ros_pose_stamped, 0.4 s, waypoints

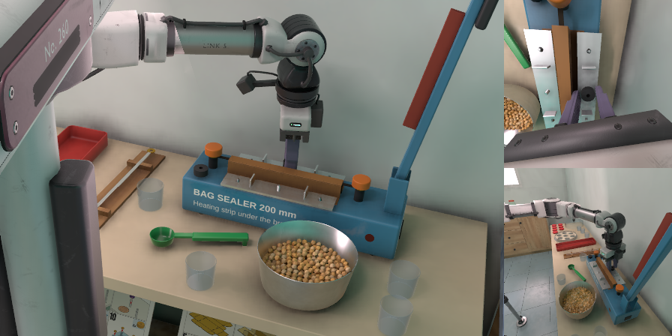R 741 -373 96, 8 -2 -100, 100 0 8, 28. Base. Camera -300 -310 710, 85 0 -52, 4 -100 7
pose: {position: {x: 0.7410, y: -0.3726, z: 0.0956}, orientation: {x: 0.706, y: 0.707, z: 0.019, w: 0.035}}
gripper: {position: 0.0284}
base: {forward: 0.0000, left: 0.0000, turn_left: 0.000}

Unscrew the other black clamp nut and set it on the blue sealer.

pose: {position: {x: 0.7410, y: -0.3726, z: 0.0956}, orientation: {x: 0.880, y: 0.473, z: 0.027, w: 0.027}}
base: {forward: 0.0000, left: 0.0001, turn_left: 0.000}
